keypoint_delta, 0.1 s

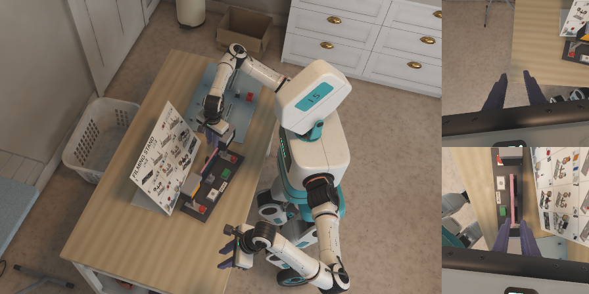R -11 1522 1046, 0 100 0, -79 0 62, 21. L 29 1400 500, -43 90 4, 11 1 99, 39. Base. Camera 1780, 1 83 56, 100 -2 0

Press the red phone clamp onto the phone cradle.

R523502559518500473484500528 L500500500500500500500499500 B500500500
